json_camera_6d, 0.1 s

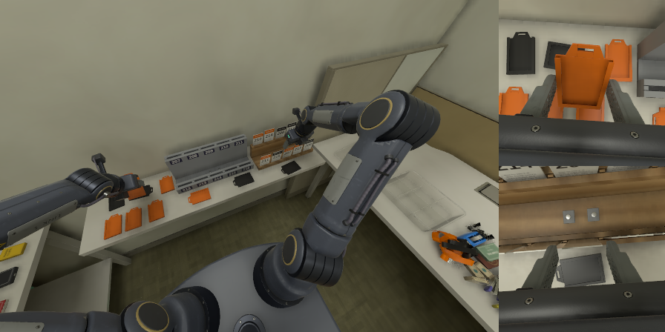R 203 -105 809, -13 34 93, 92 -31 25, 57. L -444 77 626, -23 13 97, 92 -28 25, 60. Base. Camera 685, 0 -63 -78
{"right": {"position": [0.203, -0.105, 0.809], "rotation": [-0.377, -0.885, 0.273, 0.917, -0.314, 0.248], "gripper": 0.057}, "left": {"position": [-0.444, 0.077, 0.626], "rotation": [-0.306, -0.950, 0.055, 0.925, -0.283, 0.255], "gripper": 0.060}, "base": [0.000, 0.000, 0.000]}

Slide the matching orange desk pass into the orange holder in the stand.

{"right": {"position": [0.203, -0.105, 0.809], "rotation": [-0.377, -0.885, 0.272, 0.917, -0.314, 0.248], "gripper": 0.057}, "left": {"position": [-0.407, 0.047, 0.630], "rotation": [-0.279, -0.955, -0.104, 0.920, -0.296, 0.257], "gripper": 0.054}, "base": [0.000, 0.000, 0.000]}
